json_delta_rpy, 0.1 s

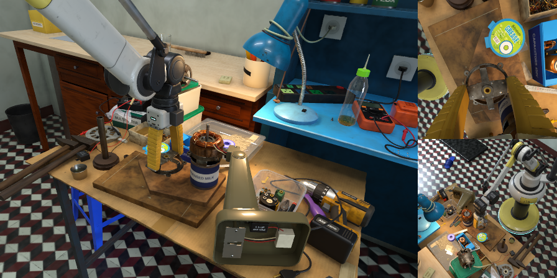R 441 -405 97, 0 0 -100, 66 -75 0, 77. Camera -196 -328 533, 83 -26 -49, -26 -96 6

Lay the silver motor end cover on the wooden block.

{"arm": {"position": {"x": -0.5, "y": -0.4, "z": -9.4}, "grip": 0.59}}
